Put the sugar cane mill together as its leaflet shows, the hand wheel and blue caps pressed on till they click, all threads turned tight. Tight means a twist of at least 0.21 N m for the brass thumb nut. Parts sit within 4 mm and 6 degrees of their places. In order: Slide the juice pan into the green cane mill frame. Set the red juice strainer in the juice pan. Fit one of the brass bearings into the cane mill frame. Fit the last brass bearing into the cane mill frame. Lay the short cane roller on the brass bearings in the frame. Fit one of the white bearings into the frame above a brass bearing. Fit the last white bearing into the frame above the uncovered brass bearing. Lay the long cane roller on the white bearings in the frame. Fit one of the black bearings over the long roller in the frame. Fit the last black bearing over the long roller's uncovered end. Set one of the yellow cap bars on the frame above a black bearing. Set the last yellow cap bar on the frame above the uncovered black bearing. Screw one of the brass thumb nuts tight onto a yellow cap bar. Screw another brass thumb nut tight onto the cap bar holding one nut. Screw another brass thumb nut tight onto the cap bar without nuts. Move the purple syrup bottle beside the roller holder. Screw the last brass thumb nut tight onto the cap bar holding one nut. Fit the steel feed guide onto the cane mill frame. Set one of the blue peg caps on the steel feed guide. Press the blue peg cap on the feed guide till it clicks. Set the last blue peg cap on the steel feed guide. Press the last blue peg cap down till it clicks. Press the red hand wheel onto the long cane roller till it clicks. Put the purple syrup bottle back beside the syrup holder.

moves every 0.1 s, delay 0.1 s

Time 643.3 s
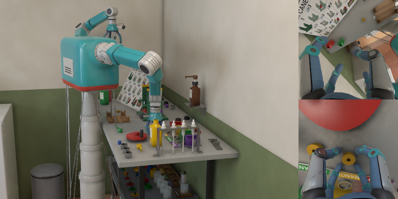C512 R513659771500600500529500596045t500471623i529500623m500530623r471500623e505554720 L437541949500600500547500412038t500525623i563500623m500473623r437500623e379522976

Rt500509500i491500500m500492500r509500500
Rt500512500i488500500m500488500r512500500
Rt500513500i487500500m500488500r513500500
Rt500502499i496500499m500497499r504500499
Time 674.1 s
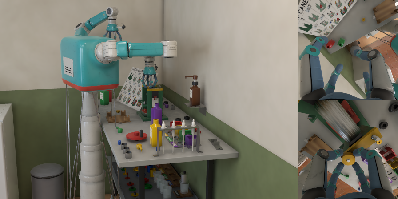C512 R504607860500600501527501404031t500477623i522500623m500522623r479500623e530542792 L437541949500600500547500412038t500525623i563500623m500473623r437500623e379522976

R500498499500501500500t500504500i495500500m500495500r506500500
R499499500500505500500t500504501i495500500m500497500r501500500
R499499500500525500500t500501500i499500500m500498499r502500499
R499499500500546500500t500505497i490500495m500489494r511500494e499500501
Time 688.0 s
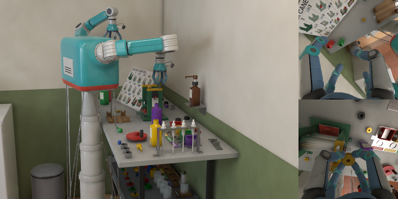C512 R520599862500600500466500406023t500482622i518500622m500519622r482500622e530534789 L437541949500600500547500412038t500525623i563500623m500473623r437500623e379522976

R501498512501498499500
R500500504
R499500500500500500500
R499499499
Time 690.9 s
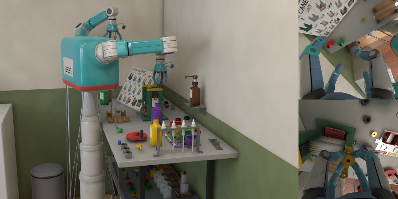C512 R521603864500600501467501406023t500482621i519500622m500519622r481500621e530537792 L437541949500600500547500412038t500525623i563500623m500473623r437500623e379522976

Ri488499494r511499495
Ri488499494r511499495
Ri488499494r511499495
Ri488499494r511499495
R500499499500497500500i487499494m500487494r511499495
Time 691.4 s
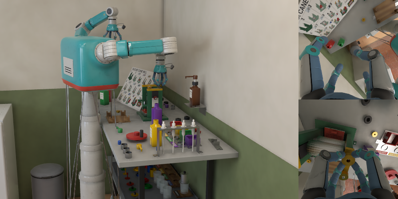C512 R521604864500600501467501406024t500482621i519500622m500519622r481500621e530538792 L437541949500600500547500412038t500525623i563500623m500473623r437500623e379522976

R500503499500481500500i487499494r512499495e500500500
R500507500500471500500t500509496i487499494r512499495
R499505500500499499500i487499494m500486494r512499495
R499502500500535499500i487499494r513499494
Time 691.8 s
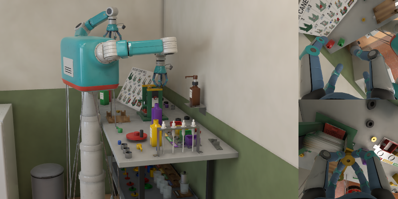C512 R521606864500600501485501401023t500482621i518500622m500519622r481500622e530538793 L437541949500600500547500412038t500525623i563500623m500473623r437500623e379522976

R499501500500553500500t500510495i485499493m500484492r515499493e500500500
R499500500500556500500t500512494i483499491m500482490r517499491
R499500500500558500500t500513493i481499490m500480489r519499490e500499500
R499500500500557500500i481499490r519499490
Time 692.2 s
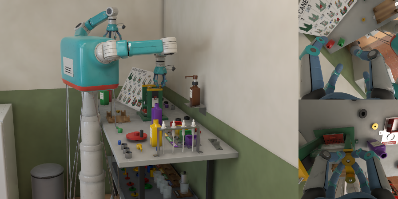C512 R521606864501600501426501433023t500482621i518500622m500519621r482500621e530538793 L437541949500600500547500412038t500525623i563500623m500473623r437500623e379522976

R500500500500557500500i481499490r518499490e500498500
R499500500500557500500i481499490r518499490 Le501502500
R499500500500557500500i481499490r518499490e499496502
R500500500500556500500i481499490r518499491
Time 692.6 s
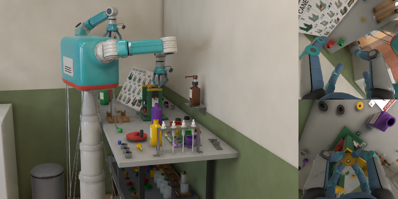C512 R521606864501600501401500512023t500482621i518500622m500518621r482500621e530537793 L437542949500600500547500412038t500525623i563500623m500473623r437500623e379522976

R500500500500556500500i481499490r518499491
R500500500500557500500i481499490r518499491
R500500500500556500500i481499490r518499490
R500500500500556500500i481499490r518499490e500498500
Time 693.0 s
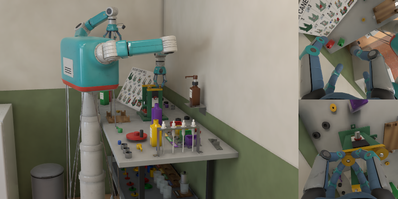C512 R521606864500600501441500581023t500482621i518500622m500518621r482500621e530537793 L437541949500600500547500412038t500525623i563500623m500473623r437500623e379522976

R500500500500557500500i481499490m500481490r518499490
R500500501500556500500i481499490r518499490e499495503
R500500500500556500500i481498490r518498490
R500500500500556500500i481498490r518498490
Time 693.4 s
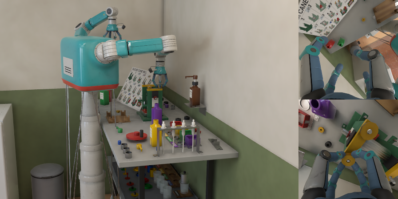C512 R521606864500600500521500598023t500482621i518500622m500518621r482500621e530535794 L437541949500600500547500412038t500525623i563500623m500473623r437500623e379522976

R500500500500556500500i481498490r518498490
R500500500500557500500i481498490r518498490
R500500500500557500500i481498490r518498490e499495502
R500500500500556500500i481498490r518498490
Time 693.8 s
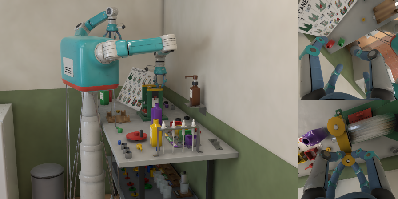C512 R521606864500600501587500550023t500482621i518500622m500518621r482500621e530534794 L437541949500600500547500412038t500525623i563500623m500473623r437500623e379522976

R500500500500556500500i481498490r518498490
R500500500500557500500i482498490r519498490
R500500500500557500500i482498490r519498490
R500500500500556500500i482498490r519498490e499495502
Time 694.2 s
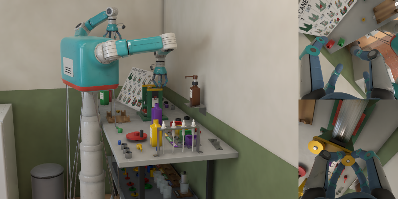C512 R521606864500600501595500469023t500482621i518500621m500518621r482500621e529533794 L437541949500600500547500412038t500525623i563500623m500473623r437500623e379522976

R500500500500556500500i482498491r519498490
R500500500500552500500i482498491r519498490
R500500500500533500500t500513493i482498491r519498490
Ri482498491r519498490
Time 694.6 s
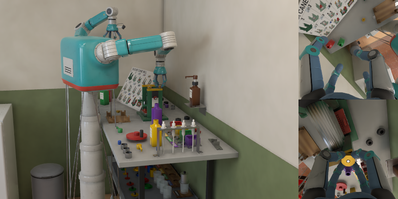C512 R521606864500600501544501410023t500482621i518500621m500518621r482500621e529531794 L437541949500600500547500412038t500525623i563500623m500473623r437500623e379522976

Ri482498491r519498490
Ri482498491r519498490
Rt500510495i486498493m500485493r514499493
Rt500503498i495499498m500495498r505499498
Rt500499500i501500500m500501500r499500500
R499500500500499500500t500498500i502500500m500502500r498500500
R499500500500498500500t500497500i503500500m500503500r497500500
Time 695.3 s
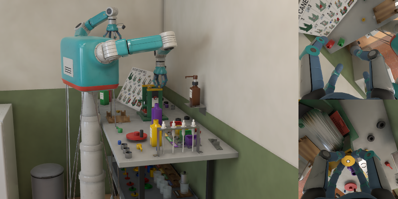C512 R521606864500600501542501409026t500481621i519500622m500520622r480500622e529531795 L437541949500600500547500412038t500525623i563500623m500473623r437500623e379522976

Rt500497500i503500500m500503500r497500500
R499499499500495500500i503500500
R499498499500476500500t500498500i504500500m500502500
R500498499500456500500t500497501i504500501m500503501r497500501e500501501
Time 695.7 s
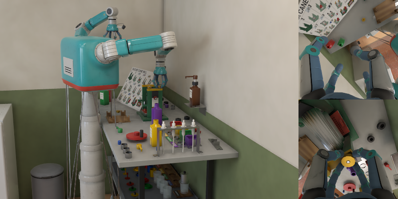C512 R521607864500600501550501413032t500478621i522500622m500523622r477500622e529532794 L437541949500600500547500412038t500525623i563500623m500473623r437500623e379522976

R500498500500446500500t500496501i504500501m500503501r497500501
R499498500500444500500m500503501r497500501
R499499499500443500500t500497501
R499499499500443500500e500501500
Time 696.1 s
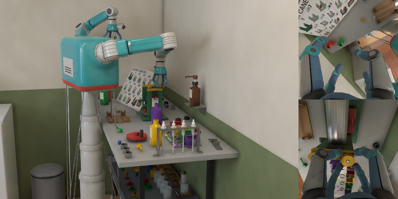C512 R521607864500600501597500475038t500474622i526500623m500526623r474500623e530534794 L437541949500600500547500412038t500525623i563500623m500473623r437500623e379522976

R499499499500444500500
R499498500501444500500
R500498500501444500500
R500498500500444499500i501500500
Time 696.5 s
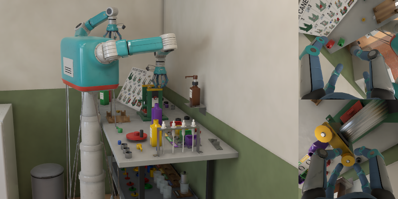C512 R521607864500600501583500555040t500473623i526500623m500526623r474500623e530535793 L437541949500600499547500412038t500525623i563500623m500473623r437500623e379522976

R499498500500444499500e500501501
R499499499500444500500
R499499499500444500500
R500499499500444500500e500502501
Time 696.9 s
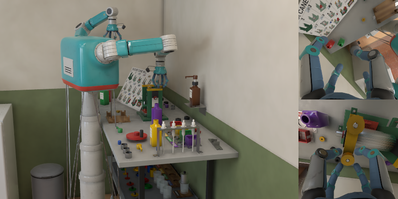C512 R521606864500600501515499599040t500473623i527500623m500526623r474500623e530536793 L437541949500600499547500412038t500525623i563500623m500473623r437500623e379522976

R499498500500444500500
R499498500500444499500
R499498500500443499500
R499498499500444500500e500500500
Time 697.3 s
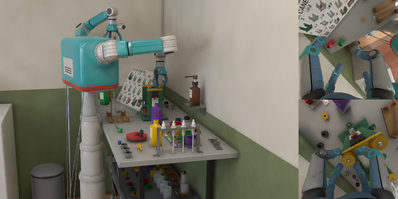C512 R521606864501600501437500578040t500473623i527500623m500526623r474500623e530537793 L437541949500600499547500412038t500525623i563500623m500473623r437500623e379522976

R499499499500444500500
R500499500500443500500
R500498500500444500500
R499498500500444500500e500500500
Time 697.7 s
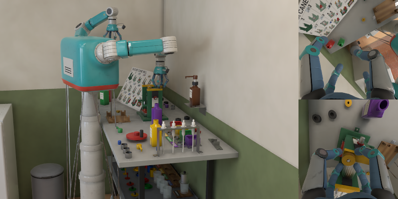C512 R521606864500600501400500505040t500473623i527500623m500526623r474500623e530538793 L437541949500600500547500412038t500525623i563500623m500473623r437500623e379522976

R499499499500444500500
R499498499500444500500
R499499499500444500500
R499499500500443499500e500500500
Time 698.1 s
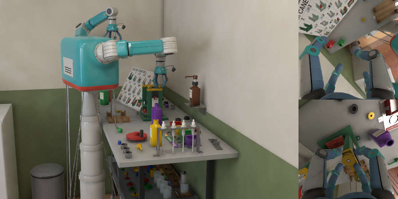C512 R521606864500600500436500423040t500473623i527500623m500526623r474500623e530539793 L437541949500600500547500412038t500525623i563500623m500473623r437500623e379522976

R499498500500443499500
R499498500500448500500
R499499499500467500500
R500499499500488500500
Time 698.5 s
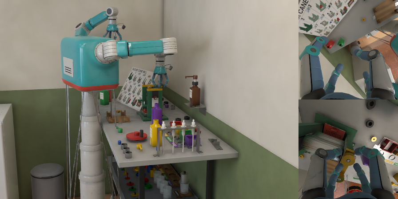C512 R521606864500600500498500400040t500473623i527500623m500526623r474500623e530539793 L437541949500600500547500412038t500525623i563500623m500473623r437500623e379522976

hold
R499498500
hold
hold
Rt500504500i496500500m500496500r504500500
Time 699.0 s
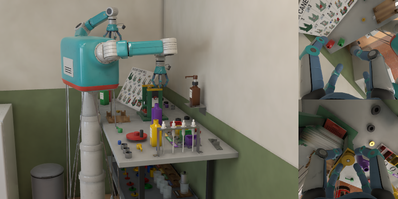C512 R521606864500600500503500400039t500473623i527500623m500526623r474500623e530539793 L437541949500600500547500412038t500525623i563500623m500473623r437500623e379522976

R499499500501501500500
Rt500504500m500496500
R500499499500501500500t500504500i496500500m500496500r504500500
Rt500504500i496500500m500496500r504500500
R499499499500501500500t500504500i496500500m500496500
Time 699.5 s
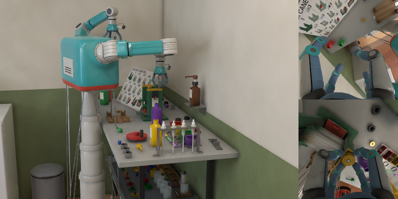C512 R521606864500600501501501400029t500479623i522500623m500521623r478500623e530539792 L437541949500600500547500412038t500525623i563500623m500473623r437500623e379522976

R499499500500501500500t500504500i496500500m500496500r499500500
R500498500500505500500t500504500i496500500m500501500r499500500
R499499500500524500500t500499500i496500500m500501500e500497500
R499499499500544500500t500503499i496500499m500494498r505500499
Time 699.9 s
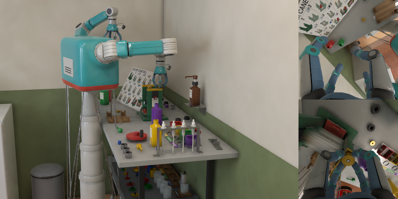C512 R521606864500600501494501400027t500481624i519500623m500521624r478500623e530539793 L437541949500600500547500412038t500525623i563500623m500473623r437500623e379521976

R499499499500554500500t500509495i488500494m500484493r514500494
R498499499500556500500t500510495i487500493m500483493r515500494e499497502
R498499500500557500500t500511495i485500492m500482492r516500493
R498498500500556500500t500512494i483500491m500480490r518500491
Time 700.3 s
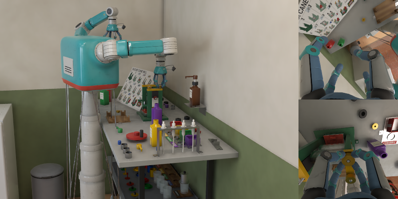C512 R521606864501600501425501434024t500482622i518500622m500520623r480500623e530538793 L437542949500600500547500412038t500525623i563500623m500473623r437500623e379523976

R498498500500557500500t500513494i481500490m500478489r520500490
R498498500500556500500t500515492i479500488m500476487r522500488e500497500
R498498501501556500500t500516492i478500487m500475486r523500488
R498498501501556500500
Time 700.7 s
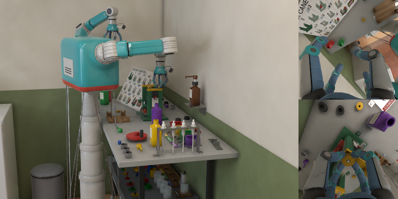C512 R521606863501600501403500523024t500483622i518500622m500520623r481500622e530537793 L437541949500600500547500412038t500525623i563500623m500473623r437500623e379522976

R499498501500556500500r522500488e500498500
R499498501500555500500
R499498501500556500500e499496503
R499498501500556500500
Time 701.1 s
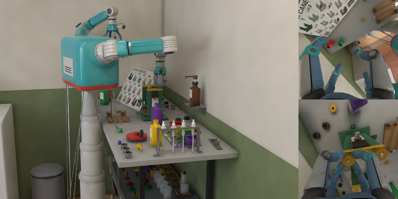C512 R521606863501600501442500581023t500483623i517500622m500519623r481500622e530536793 L437541949500600500547500412038t500525623i563500623m500473623r437500623e379522976

R500498501500557500500
R500498501501557500500
R500498501501557500500e499495502
R501498501500556500500
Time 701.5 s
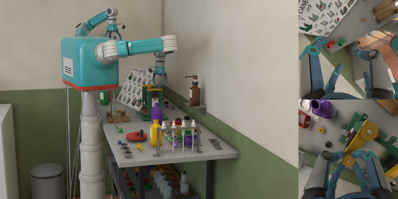C512 R521606863500600501531499595023t500483623i517500622m500519623r481500622e530535793 L437541949500600500547500412038t500525623i563500623m500473623r437500623e379522976

R501498501500556500500
R501498501500556499500
R501498500500557499500
R501498500500557500500e499494502
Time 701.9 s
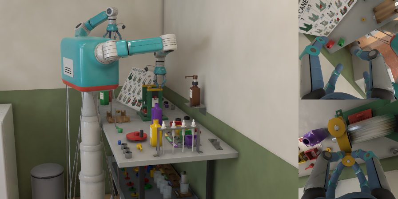C512 R521606864500600500587500550023t500483623i517500622m500519623r481500622e530534794 L437541949500600500547500412038t500525623i563500623m500473623r437500623e379522976

R501498500501556500500
R501498500500556499500
R501498499500556500500
R501498499500557500500
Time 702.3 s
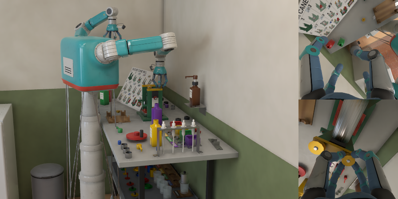C512 R521606864500600500595500470023t500483623i517500622m500519623r481500622e529533794 L437541949500600500547500412038t500525623i563500623m500473623r437500623e379522976

R500498499500557500500e499494501
R500498499500552500500
R500498499500533499500i479500488m501476486
R500498499500512499500
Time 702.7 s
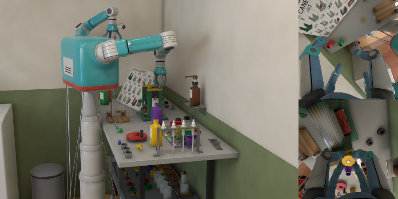C512 R521606864500600501546501411023t500483623i517500622m500519623r480500622e529531795 L437541949500600500547500412038t500525623i563500623m500473623r437500623e379522976

R500498499500502500500m501476486
Rm501476486
Rt500512494i484500492m501481490r518500491
Rt500504499i494500498m500493498r506500498
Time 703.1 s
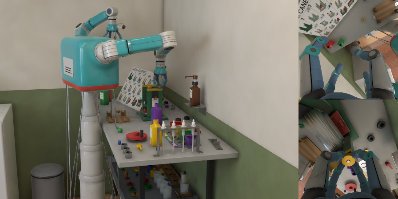C512 R521606864500600501542501409025t500482623i518500623m500520623r480500623e529531795 L437541949500600500547500412038t500525623i563500623m500473623r437500623e379522976

R499498499500499500500t500499500i501500500m500501500r499500500
Rt500498500i502500500m500502500r498500500
R499499499500499500500t500497500i503500500m500503500r497500500
Rt500496500i504500500m500504500r496500500
R499499499500495500500t500493500i507500500m500506500r494500500
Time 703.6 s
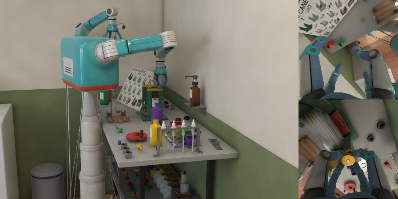C512 R521606864500600501543501410031t500479623i521500623m500523623r477500623e529531795 L437541949500600500547500412038t500525623i563500623m500473623r437500623e379522976

R499499499500476500500m500504500r496500500
R499498500500455499500
R500498500500445499500m500501500e500501500
R499499500500444500500
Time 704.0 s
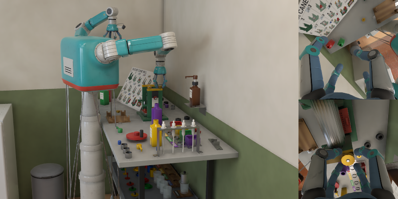C512 R521606864501600501584500446040t500473623i527500623m500527623r473500623e529532794 L437541949500600500547500412038t500525623i563500623m500473623r437500623e379522976

R499499500500444500500
R499499499500444500500
R500498499500443500500e501504498
R500499499500443500500
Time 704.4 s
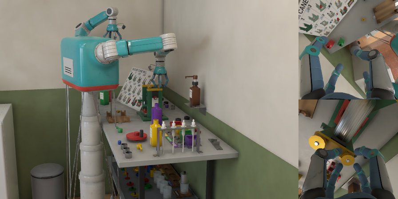C512 R521606864500600501596499526041t500473623i527500623m500527623r473500623e530534794 L437541949500600500547500412038t500525623i563500623m500473623r437500623e379522976

R499499500500444500500e500501501
R499499500500444500500
R499498500500444500500
R499498499500444500500
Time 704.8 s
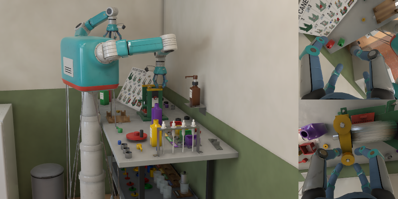C512 R521606864500600501546499589041t500473623i527500623m500527623r473500623e530535793 L437541949500600500547500412038t500525623i563500623m500473623r437500623e379522976

R499499499500443500500e500502501
R500499500500444500500
R500498500500444499500
R499499499500444500500
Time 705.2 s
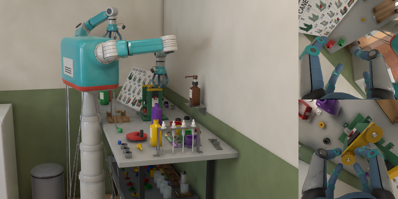C512 R521606864500600501464499593041t500473623i527500623m500527623r473500623e530536793 L437541949500600500547500412038t500525623i563500623m500473623r437500623e379522976

R499499499500444500500e500501501
R499499500500443500500
R499498500500444500500
R499499499500443500500
